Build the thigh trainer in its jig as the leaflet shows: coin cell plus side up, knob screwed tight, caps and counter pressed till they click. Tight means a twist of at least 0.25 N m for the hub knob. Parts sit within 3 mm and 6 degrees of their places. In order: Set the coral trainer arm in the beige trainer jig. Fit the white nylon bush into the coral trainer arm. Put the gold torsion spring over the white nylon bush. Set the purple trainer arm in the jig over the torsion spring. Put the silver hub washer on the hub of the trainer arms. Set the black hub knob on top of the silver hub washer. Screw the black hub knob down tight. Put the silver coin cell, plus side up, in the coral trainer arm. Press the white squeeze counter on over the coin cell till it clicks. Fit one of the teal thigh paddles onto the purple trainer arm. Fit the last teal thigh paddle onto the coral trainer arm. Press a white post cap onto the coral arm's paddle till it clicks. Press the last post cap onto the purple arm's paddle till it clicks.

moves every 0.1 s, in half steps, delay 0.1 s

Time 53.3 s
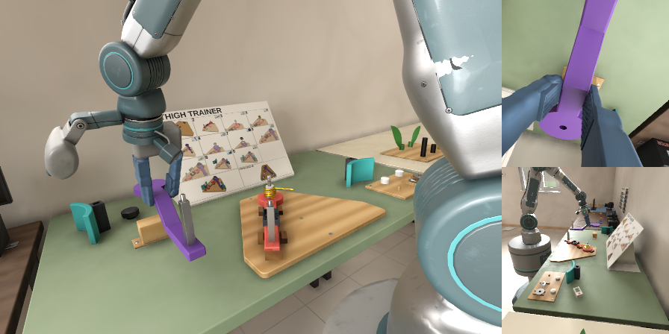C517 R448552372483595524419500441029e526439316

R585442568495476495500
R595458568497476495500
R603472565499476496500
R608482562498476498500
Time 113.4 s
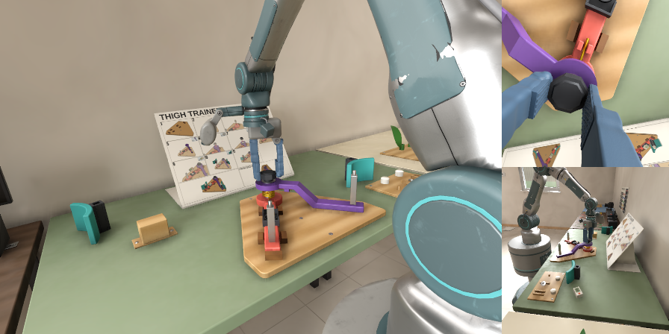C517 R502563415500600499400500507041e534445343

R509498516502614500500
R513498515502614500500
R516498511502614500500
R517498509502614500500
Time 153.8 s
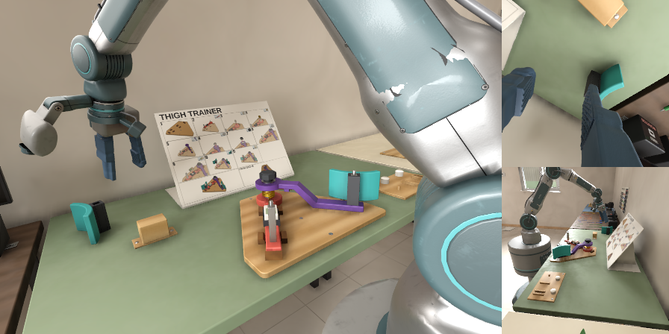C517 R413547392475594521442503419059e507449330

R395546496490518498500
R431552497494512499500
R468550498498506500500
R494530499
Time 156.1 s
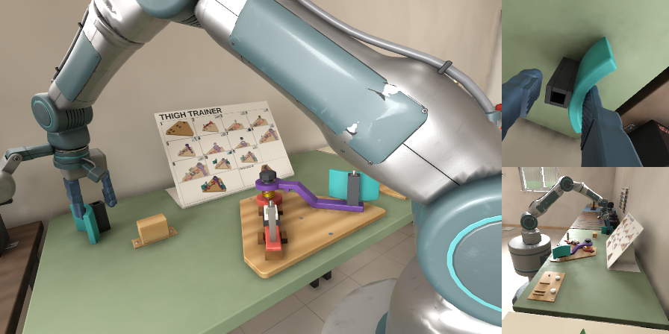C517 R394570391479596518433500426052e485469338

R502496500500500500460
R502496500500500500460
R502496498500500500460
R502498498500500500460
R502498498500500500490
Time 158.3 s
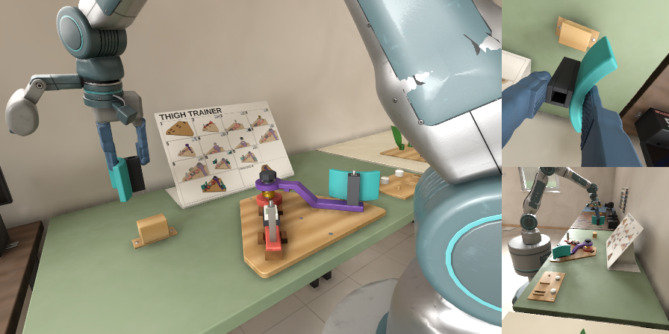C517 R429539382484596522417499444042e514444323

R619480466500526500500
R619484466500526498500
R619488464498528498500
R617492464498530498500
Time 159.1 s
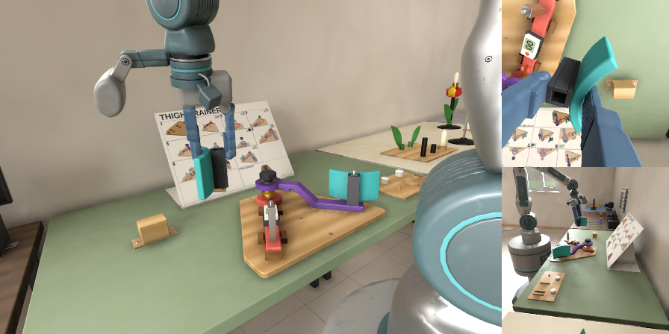C517 R478535368494596527402499482042e551434303

R606500468500532498500
R578508477500524498500
R545514487500514498500
R519512496500508498500
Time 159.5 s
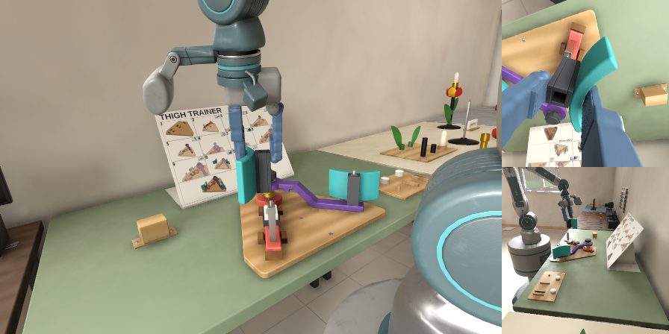C517 R497536363499596528400498502042e565435292

hold
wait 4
R500498498
hold
hold
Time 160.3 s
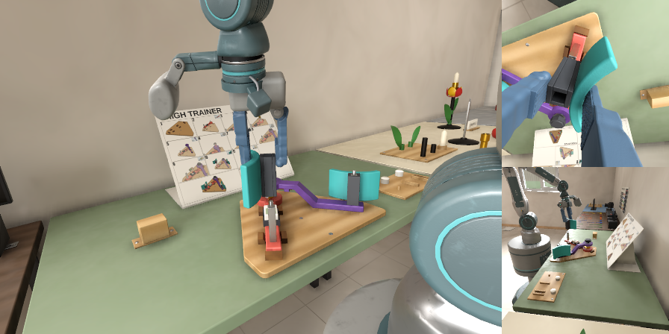C517 R498537362500596528400499504042e565435291

R500498498
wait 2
R504504499
R508510500500498500500
R506520499
R502526498
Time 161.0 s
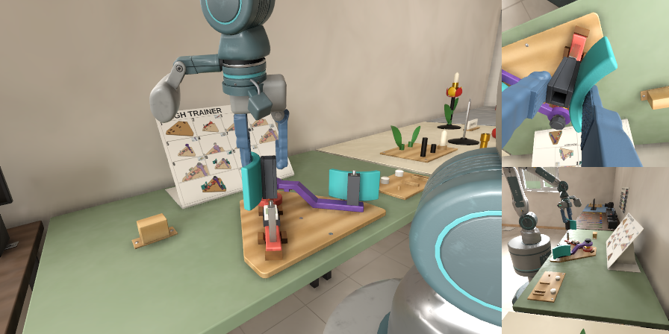C517 R498539362500596528400499503042e565435292

R500522498
R502514498
R502508498
R500506498
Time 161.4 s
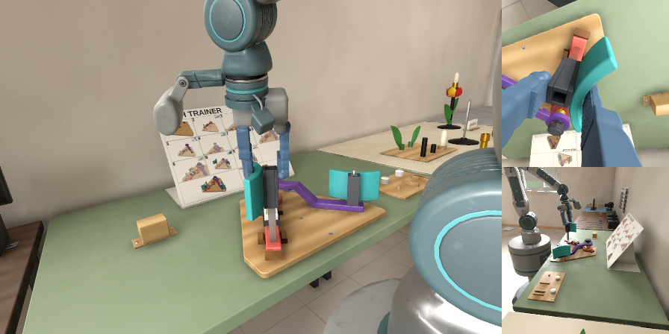C517 R499544362500596528400499503042e563435293

hold
hold
hold
R502516498
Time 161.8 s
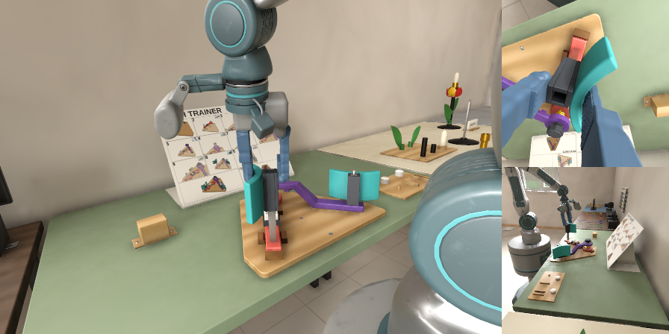C517 R498545362500596528400499503042e562435294

R502536498
R500548498
R500548498
R502548498
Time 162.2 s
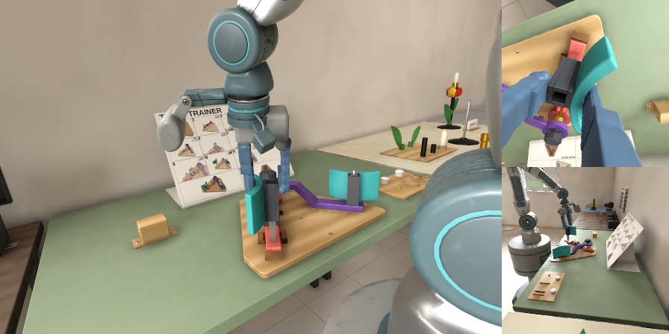C517 R499551362500596528400499503042e559434296

R502544498
R500534498
R500522498
R502510498
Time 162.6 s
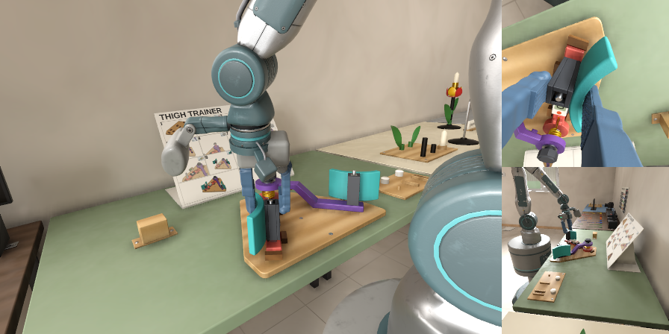C517 R499561362500596528400499503042e553434301

R502502498
R502498498500500500500
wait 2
R500500498500500500511
hold
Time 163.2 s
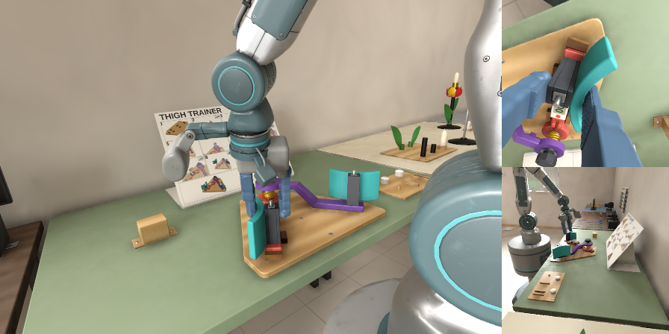C517 R499562362501596528400500503042e552434302

hold
R502498498
hold
hold
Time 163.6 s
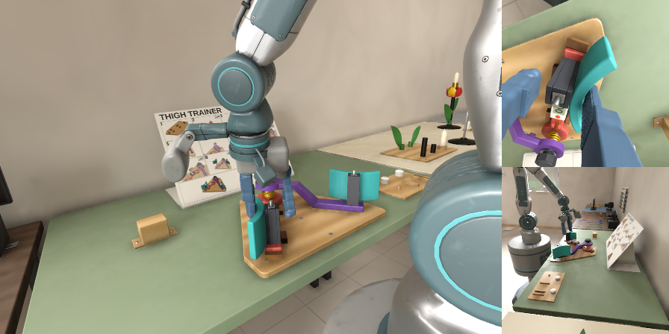C517 R498562362501596528400500503054e551434302

R500496498
R498490500
R498464500
R503438505502502502500
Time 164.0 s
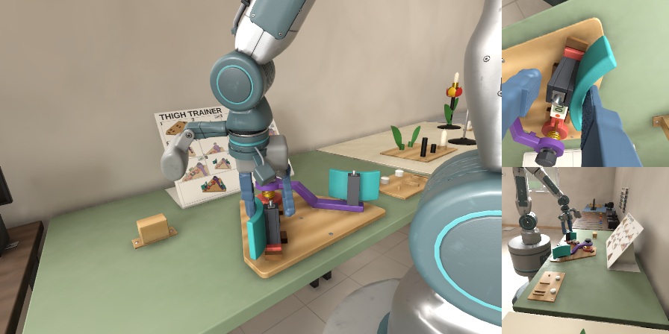C517 R498561362501596527400500503053e552434302

R524434535503510505500
R545452572507520507487
R564474598509528508500
R575488604509530508500
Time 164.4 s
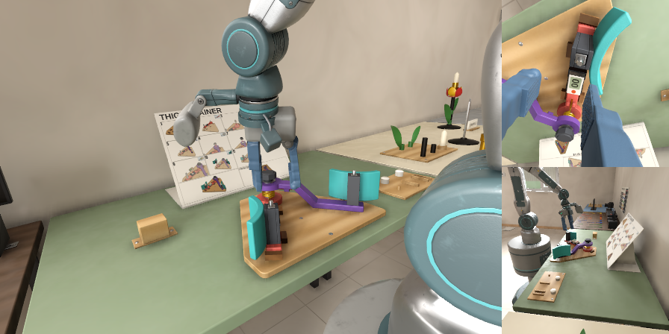C517 R504550372499595530401495512051e558434296

R583494604509530506500
R589496599509528504500
R594498594510526502500
R598498591510526502500
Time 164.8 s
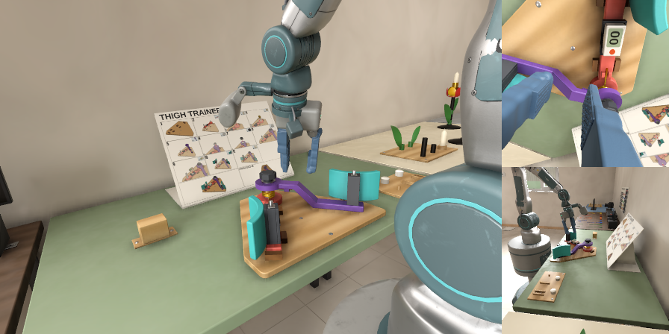C517 R520549394501594534406489532040e553434300

R603498588508524500500
R606500582506522499500
R607502578504522499500
R610504575502520500500
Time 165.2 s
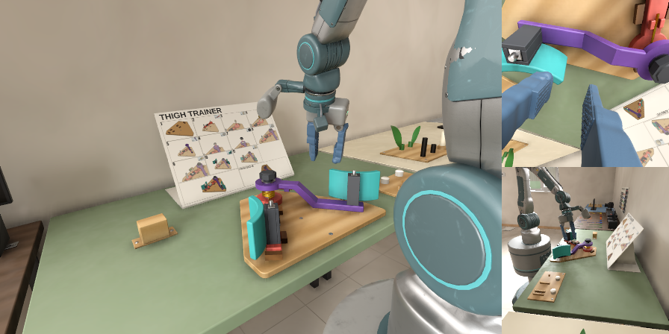C517 R541549412505593537412486546040e551434310

R612506571500518500500
R616508566500518500500
R616512562498516500500
R617518558494514501500
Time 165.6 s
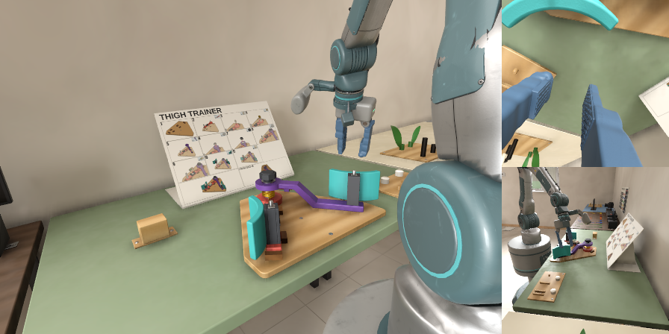C517 R564551427509593536419486557040e553436323

R616526551491514502500
R613536547489512502500
R602554539489508502500
R588570530489506504500
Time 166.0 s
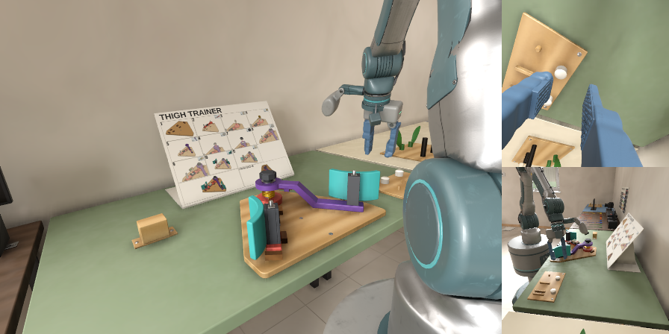C517 R587557438509596528425488565040e561442340

R554572515493504503500
R524560505
R502534498500502498500
hold
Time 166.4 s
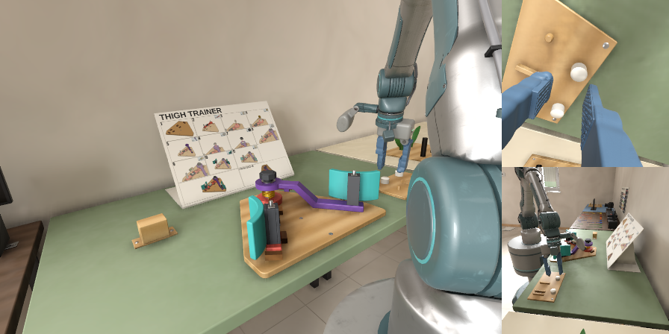C517 R597571441507597523427490567040e569450353

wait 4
R498498498
hold
hold
R494516501500500500492
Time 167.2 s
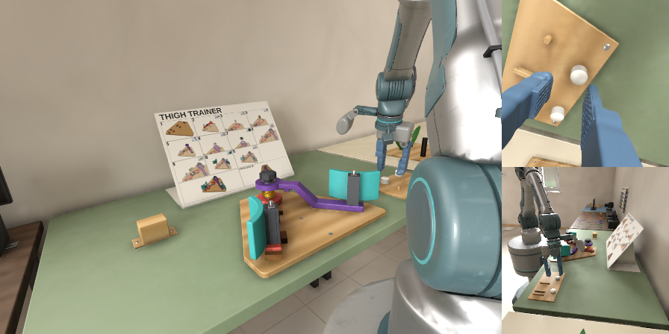C517 R597572441508597523427490568040e569450354

R489532502
R492538500
R496528499
R499514496
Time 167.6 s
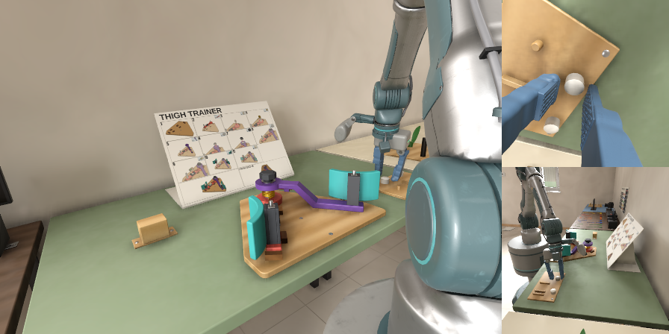C517 R596578441508597523427490568032e569452357

R501504494
hold
hold
hold
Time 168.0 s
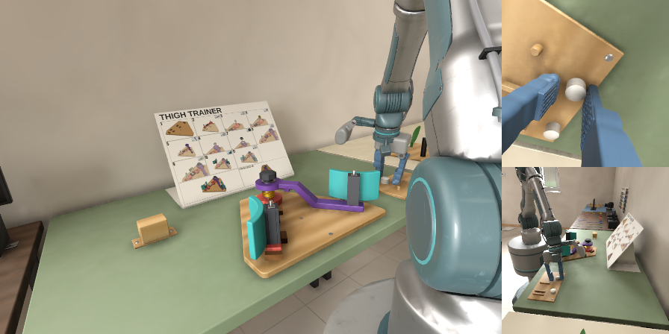C517 R596580441508597523427490568032e570453358

R498498500500500500467
hold
hold
R500496498
hold
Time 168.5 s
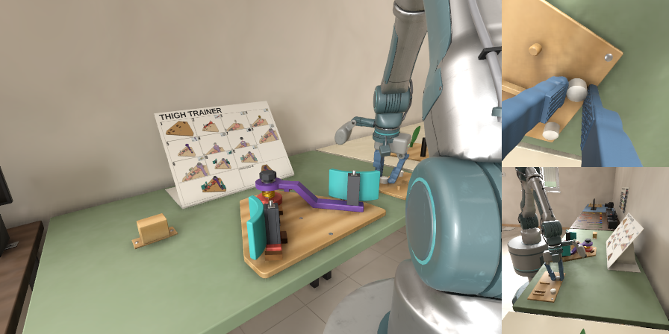C517 R596580441508597523427490568022e570453358

hold
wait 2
R496466497
R491436494
R471410484
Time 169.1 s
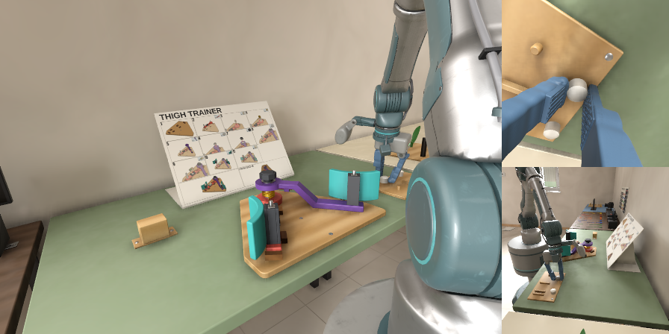C517 R596578441508597523427490568022e570452357

R448406475
R425414465
R411432456500498502500
R403450446500496502500
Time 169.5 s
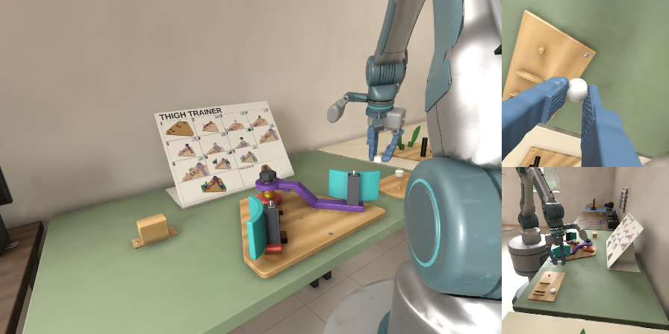C517 R586560437508597523427490568022e563444344

R397462441500496502500
R394472438500494502500
R395478434498492502500
R397484431498490502500
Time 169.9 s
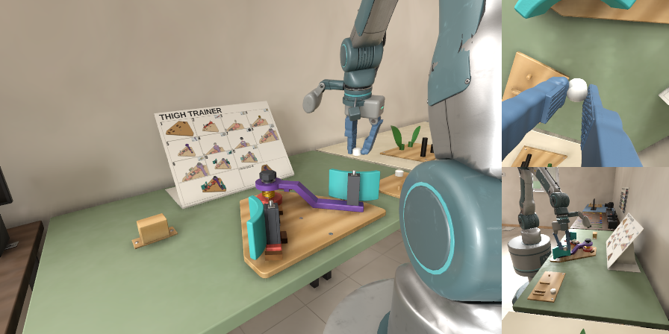C517 R566551425508597524425490565022e555438329

R398486429500490502500
R401490425500488502500
R403492422499486504500
R406494420497484504500
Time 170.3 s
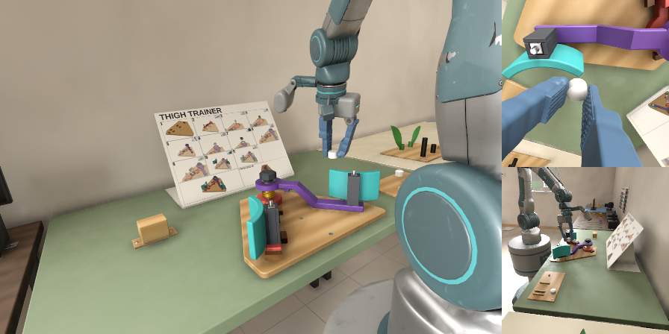C517 R545548411506597525420490560022e551435315

R406494416498482502500
R409496413500482502500
R412498409499480504500
R417500406497478504500
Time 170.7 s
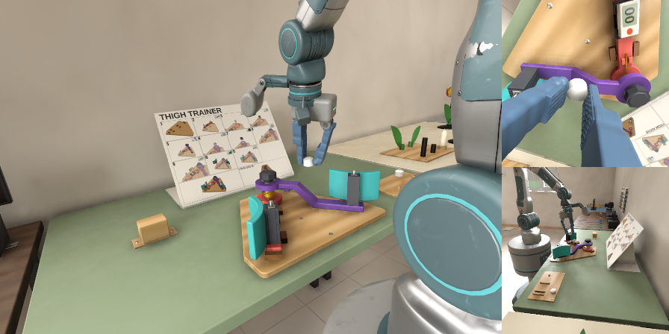C517 R526547393503597525414490550022e552434302

R421500405498476502500
R428500402498476502500
R435500406497476504500
R453510428497482504500
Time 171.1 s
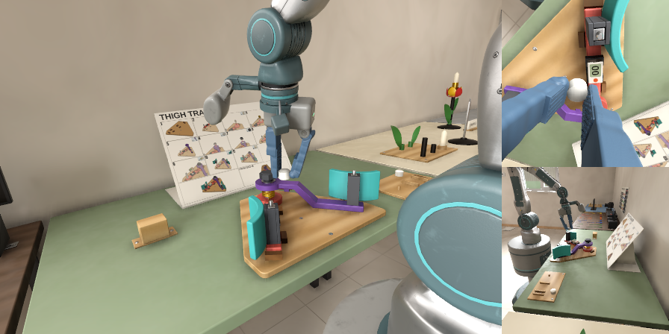C517 R510547374499597526407490535022e559435293

R474516456497488504500
R489514482
hold
R498500498
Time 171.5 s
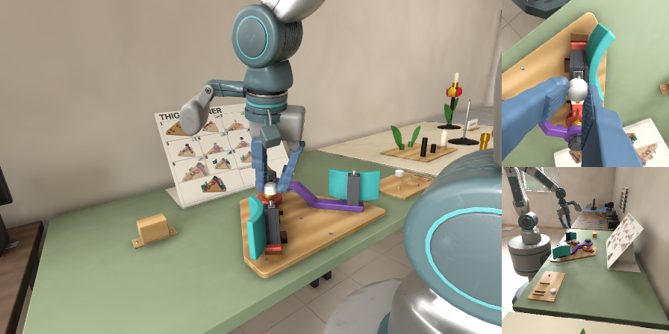C517 R503549364495597525404488526022e562435291

hold
R500500498
R502504500
R500508500502502500500
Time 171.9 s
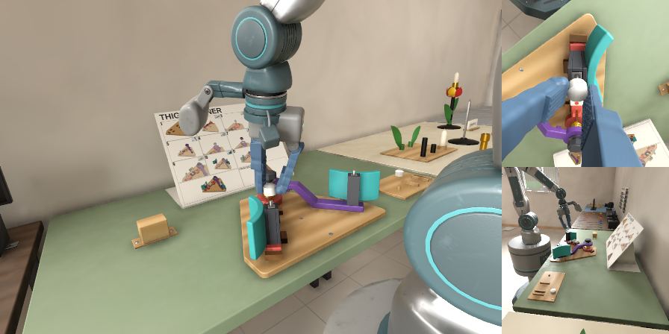C517 R503550364495597524404488526022e562435292

R500510500
R500512498
R502510498
R500508498
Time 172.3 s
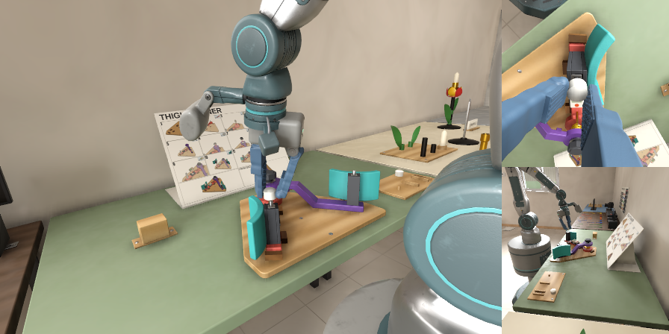C517 R503552364495597525405488527022e561435293

R500508498
R500508498
R500506498
hold
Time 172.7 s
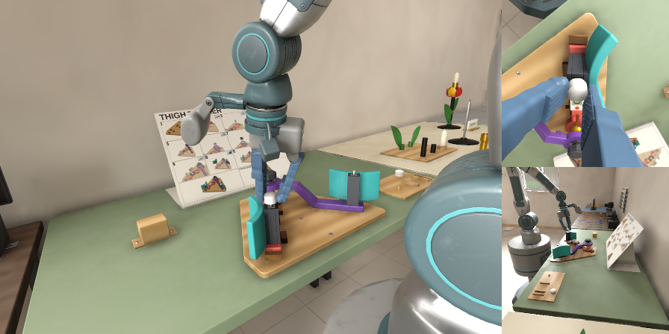C517 R503554364495597525404488527022e560435294

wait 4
R502498498
hold
hold
hold
R500506498
R500512498
